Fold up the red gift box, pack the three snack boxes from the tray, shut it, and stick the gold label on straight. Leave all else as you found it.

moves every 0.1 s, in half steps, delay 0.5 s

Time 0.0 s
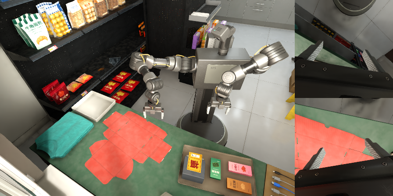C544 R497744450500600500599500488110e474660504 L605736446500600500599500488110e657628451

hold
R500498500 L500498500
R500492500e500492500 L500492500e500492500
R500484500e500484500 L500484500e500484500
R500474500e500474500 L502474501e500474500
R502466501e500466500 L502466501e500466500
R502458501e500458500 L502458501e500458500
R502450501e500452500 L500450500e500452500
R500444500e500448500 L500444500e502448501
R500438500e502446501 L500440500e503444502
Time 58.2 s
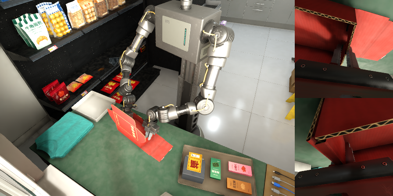C544 R437768455470590467573499432009e449681540 L487753418474595481573507432016e573691426

R498510503487500488500 L580492423514498521500
R498510503487500488500 L576510419513498520500
R498510503488500489500 L571522418511500518500
R498510503489500492500 L550534430509500514500
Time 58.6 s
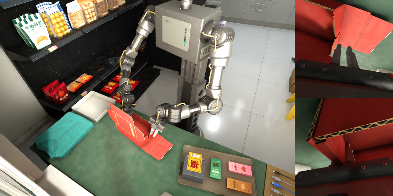C544 R437768455475589463573493432009e448682543 L497742410463592488572521434016e589692425

R499510502494500495500 L516546455506500509500
L483556480
L462560497
L461546506
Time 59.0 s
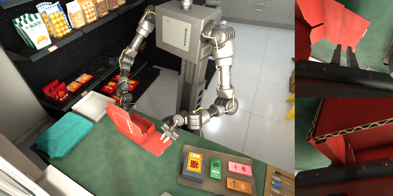C544 R437768455482588456572481433009e447682547 L513741396451587495569536438016e607688420

L472520511
L480486513
R500510500500502503500 L485462514
R500510500504502508500 L478452519497500498500
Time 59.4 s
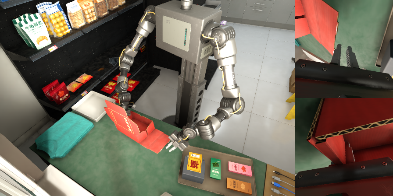C544 R437768456485587453571476434009e447682548 L515750388446584499567542439016e605688421

R501510498511500516500 L471456526495500494500
R502510497516500519500 L463468532493500490500
R502510497516500522500 L457478538493500490500
R502510497514500518500 L453486540492500491500
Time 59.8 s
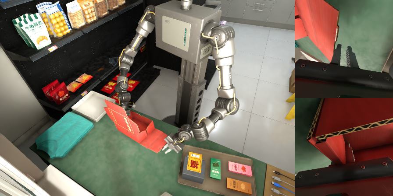C544 R437768456486587453571476434009e447682548 L510752390446584499567542439015e602689422

R502510497512500517500 L450492543492500491500
R502510497508500513500 L459496534493500492500
L474498521
hold
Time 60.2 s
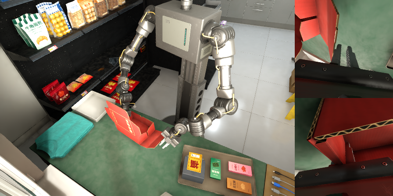C544 R437768456476589461573490432009e448682544 L504744395450586495569536437015e598690422

L498500499
hold
L498500499500500500540
L498500499500500500540
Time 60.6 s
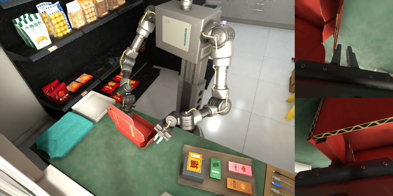C544 R437768455470590468573500432009e450682540 L497743402454588491570530436015e591692424

L498502499500500500540
L498502499500500500540
L498502499500500500528
hold
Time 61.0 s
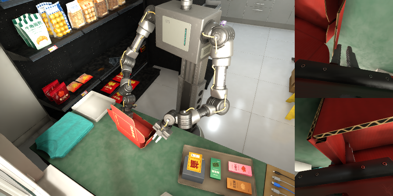C544 R437768455470590468573500432009e450682540 L497743402454588491570530436015e590692424

hold
hold
L495500504500500497500
L478496519493500490500
